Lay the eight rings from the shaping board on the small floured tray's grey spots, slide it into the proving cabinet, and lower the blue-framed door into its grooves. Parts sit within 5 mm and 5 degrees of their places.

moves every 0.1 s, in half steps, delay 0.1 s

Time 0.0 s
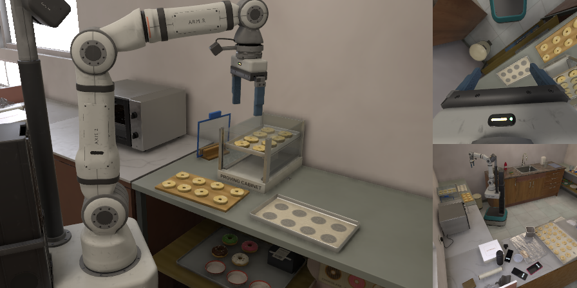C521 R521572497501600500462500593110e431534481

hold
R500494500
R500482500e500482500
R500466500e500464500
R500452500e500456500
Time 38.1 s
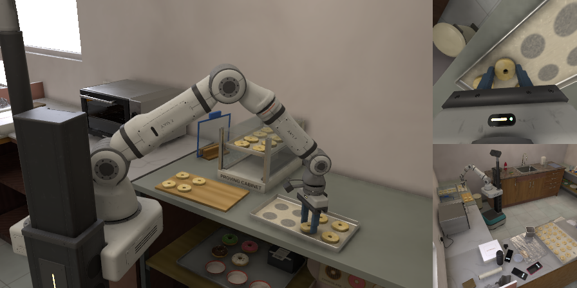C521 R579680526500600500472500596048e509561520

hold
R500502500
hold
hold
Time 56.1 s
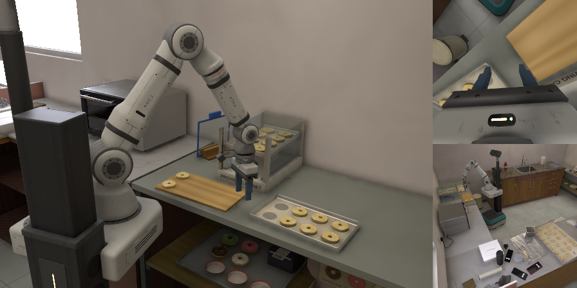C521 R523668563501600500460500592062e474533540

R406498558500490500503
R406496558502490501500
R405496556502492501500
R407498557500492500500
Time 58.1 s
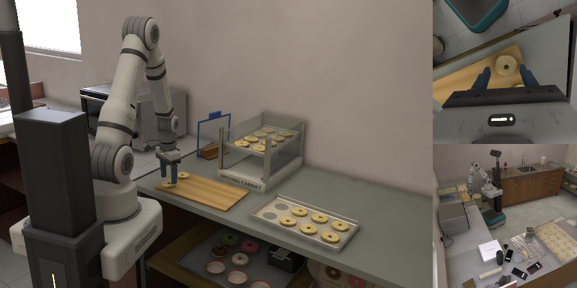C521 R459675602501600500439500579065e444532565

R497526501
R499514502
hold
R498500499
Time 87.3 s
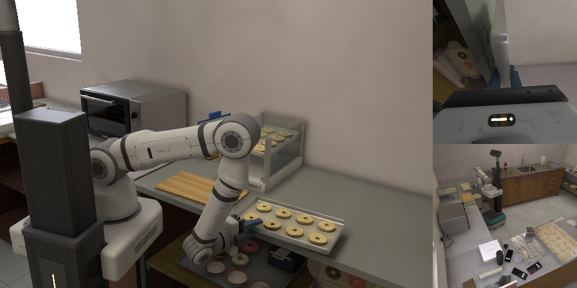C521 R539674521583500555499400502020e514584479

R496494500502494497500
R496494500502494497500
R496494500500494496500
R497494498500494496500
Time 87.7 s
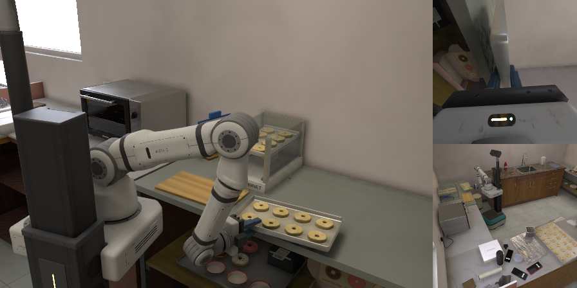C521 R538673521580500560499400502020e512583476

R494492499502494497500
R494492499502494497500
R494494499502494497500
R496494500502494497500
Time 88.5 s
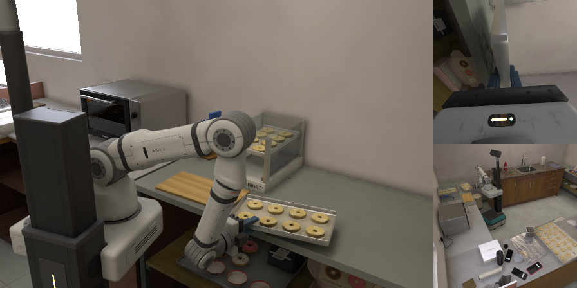C521 R535671520574500568498400502020e509581472

R496494500502494497500
R496494500502496497500
R496496500502496497500
hold
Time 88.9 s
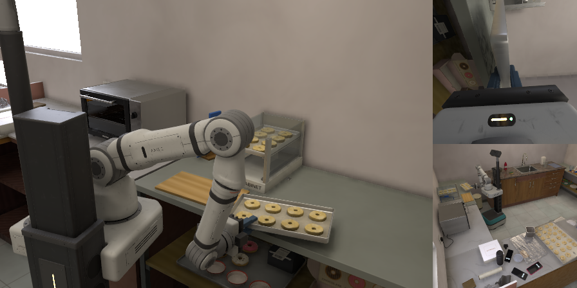C521 R534671520571500571498400502020e508580471

hold
hold
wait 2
R500496500
R500494500
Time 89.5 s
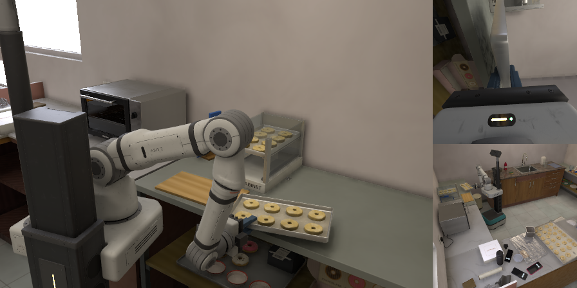C521 R534671520570500571498400502020e508580471

hold
hold
hold
R497496501501498498500
R494496499501496498500
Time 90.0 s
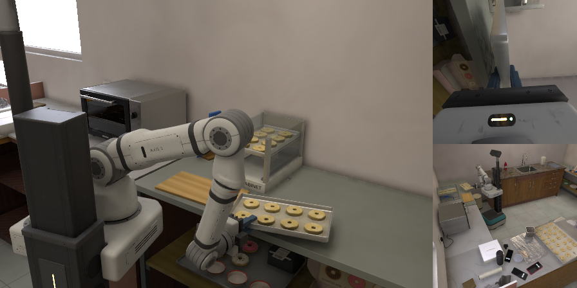C521 R534670520570500572498400502020e508579471

R492494498502494497500
R491494499502494497500
R490494501502494497500
R488494500502494497500
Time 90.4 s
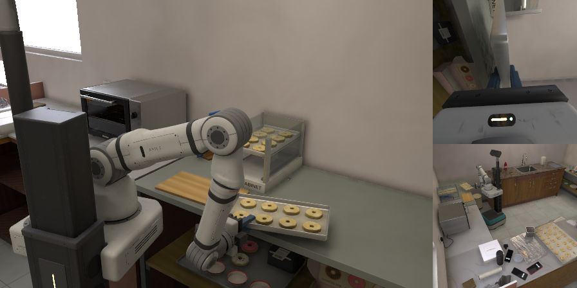C521 R532670520566500575498400502020e507578469

R489494498502492497500
R489494498502492497500
R488494500502492497500
R490494501502494497500
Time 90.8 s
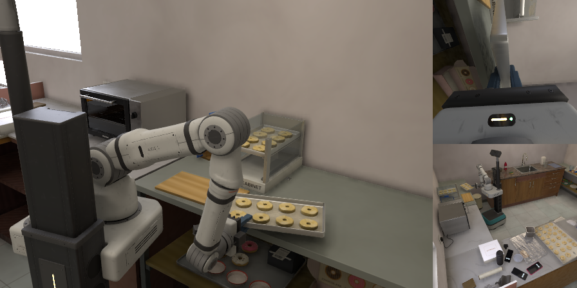C521 R530669520562500578498400502020e506577467

R490494501502494497500
R488494500502492497500
R488494500502492497500
R490494501502492497500
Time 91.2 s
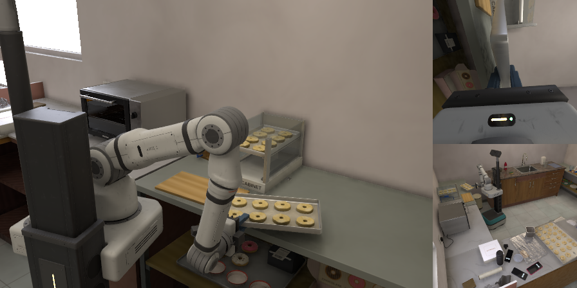C521 R527669520557500582498400501020e504576466

R490494501502492497500
R488494500502492497500
R487494502502492497500
R489494503502492497500
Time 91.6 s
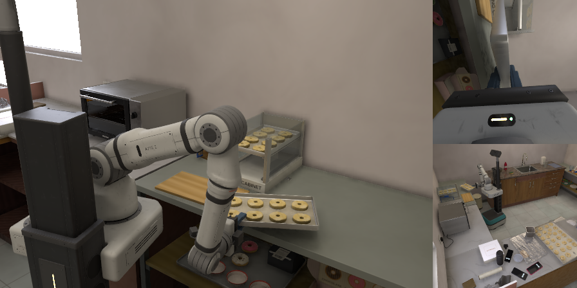C521 R524668520551500586497400502020e503576465

R489494503504490498500
R487494502504490498500
R487494502501492498500
R488494505501492498500
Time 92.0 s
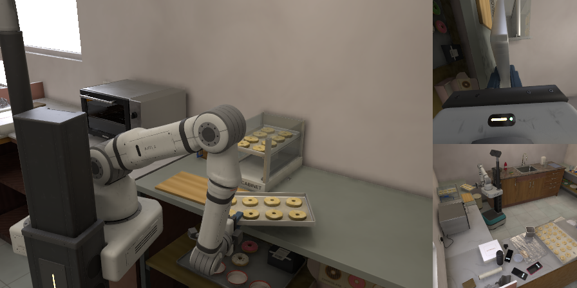C521 R522667521545500589498400501020e502575465

R488494505504490498500
R488494505504490498500
R488494505502490497500
R487494506502490497500
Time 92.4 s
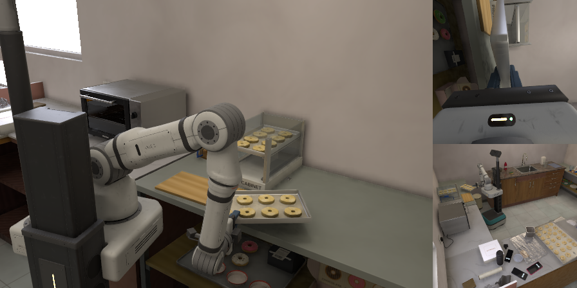C521 R520667522539500592498400501020e502574465

hold
R497496501504498498500
hold
hold
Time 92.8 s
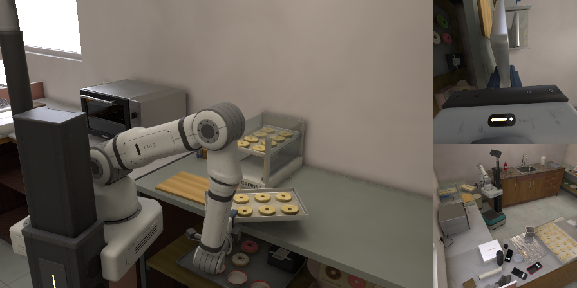C521 R518666523535500594497400501020e502574465

R495496504503496499500
R489494507504490498500
R486494508502488497500
R485496510502488497500
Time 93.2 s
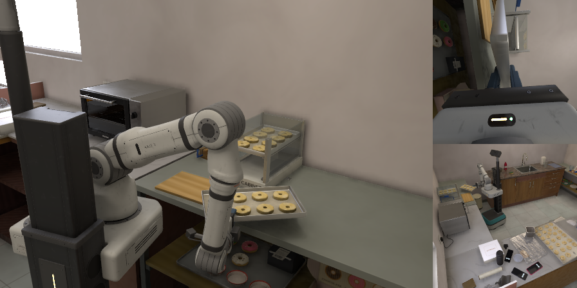C521 R517666524530500595497400501020e502573466

R485494510504488498500
R486494513504486498500
R486494513503486499500
R485496514503486499500
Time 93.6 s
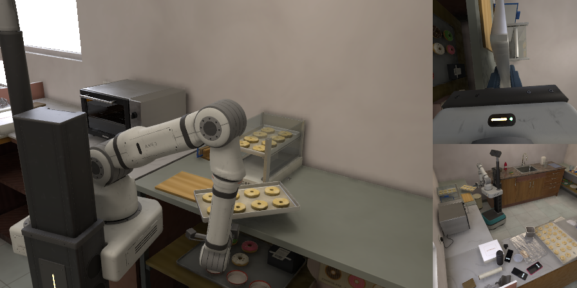C521 R514665526520500598497400501020e503573468

R484496516504484498500
R484496519504484498500
R483494520504484498500
R482494522503482499500
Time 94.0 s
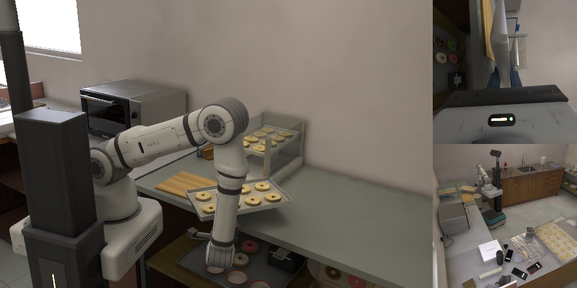C521 R510665530506500600497400500020e505572472

R483496525503480499500
R484496528504480498500
R486496529504480498500
R485496530503480499500
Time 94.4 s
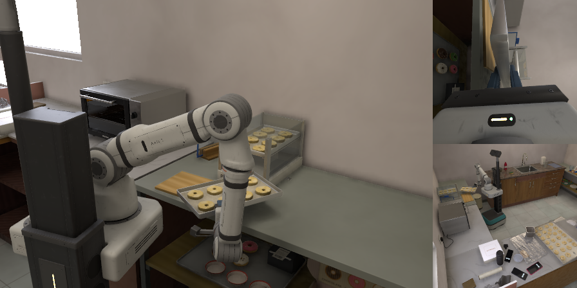C521 R506665535493500600497400500020e508572478

R485496530503480499500
R486496531504480500500
R488498532504480500500
R488498532503482499500
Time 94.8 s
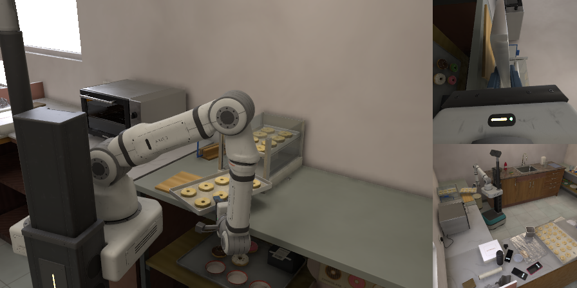C521 R503664542477500597497400499020e511572486

R489496531503484499500
R492496525504484500500
R494498518504488500500
R497498510504494500500
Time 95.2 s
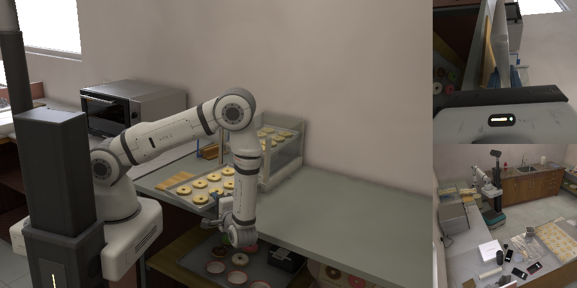C521 R501664549464500593497400499020e513572495

R498496503
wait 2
R500498500
hold
R500498507
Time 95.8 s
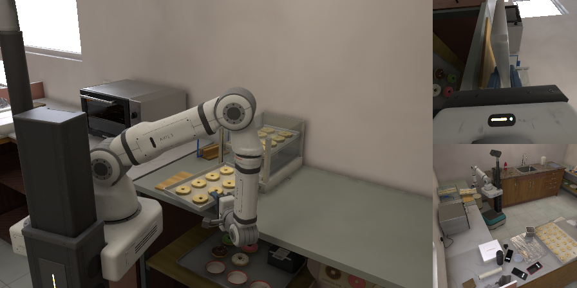C521 R501665549463500593497400499020e514572497

R501498514503498499500
R499498522
R500498528504498500500
R500496528504498500500
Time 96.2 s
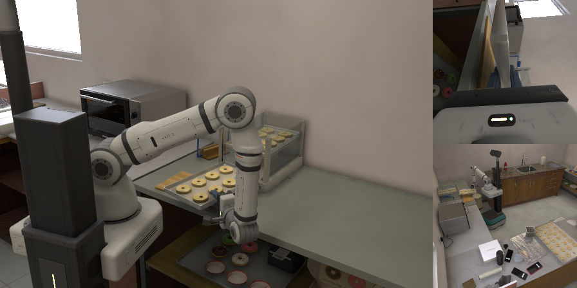C521 R501665553462500593497400499020e514572500

R502498524504496500500
R510498519503496499500
R519498518503494499500
R524496519504492500500
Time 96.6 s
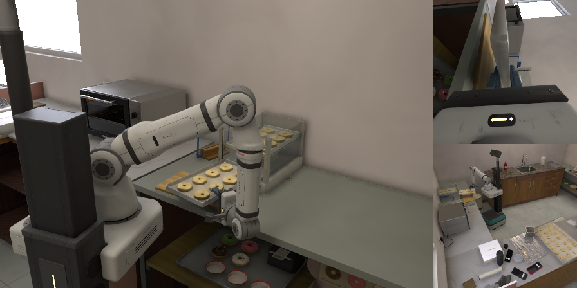C521 R503665558460500592497400499020e515572505

R522498518503492502500
R524498519503490499500
R526496520503490499500
R527498521504490500500
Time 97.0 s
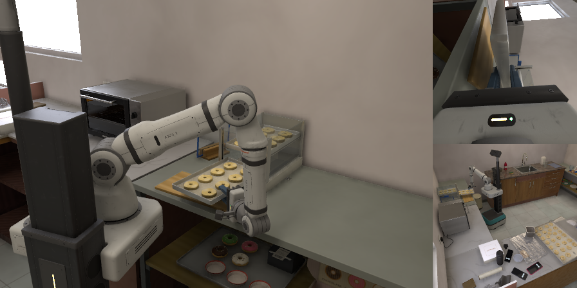C521 R509665562457500590497400499020e516573510

R529498522504490500500
R531498523502490501500
R530498524502490501500
R530498529504492500500
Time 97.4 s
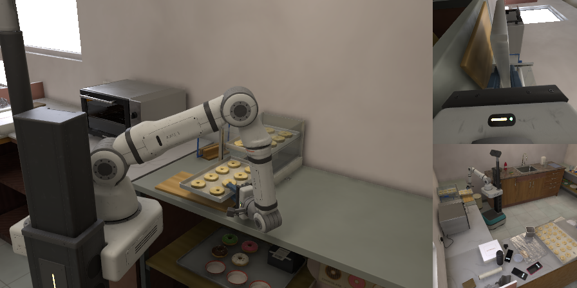C521 R516665567452501588497400499020e517575515

R531498534
R531498539
R531498541
R530500543
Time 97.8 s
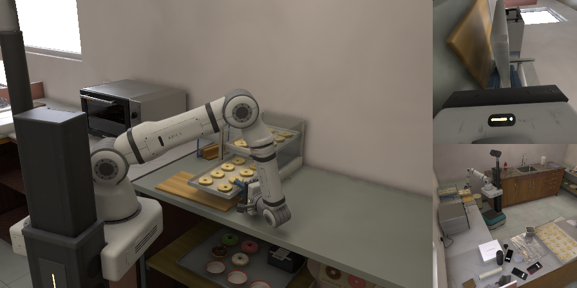C521 R524665575450500587497400498020e518579522

R530500543
R530500543502498501500
R530498543
R529500545
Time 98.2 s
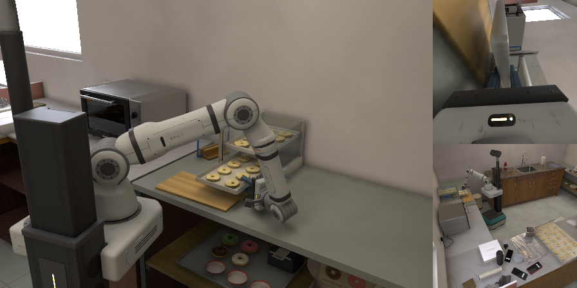C521 R530665584450501586498400499020e519582527

R528500544
R527502541
R523504536
R514506524503500499500
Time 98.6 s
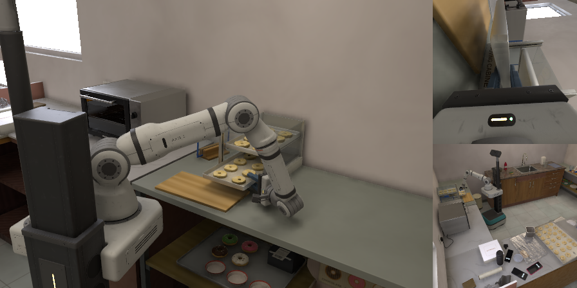C521 R537666592449500586498400499020e519586532

R504510509
hold
hold
hold
